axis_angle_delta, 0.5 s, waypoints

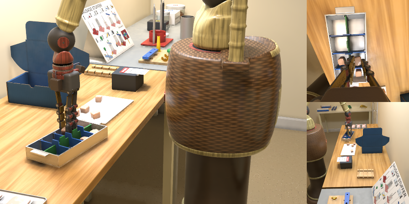R 500 226 66, 0 0 -100, 93 -38 0, 23. Camera 51 1584 673, 11 -93 -35, -99 -13 1

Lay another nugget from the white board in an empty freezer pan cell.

position: -0.1 0.0 -1.9; rotation: 0.08 -1.00 -0.06 0.1; gripper: 2.3
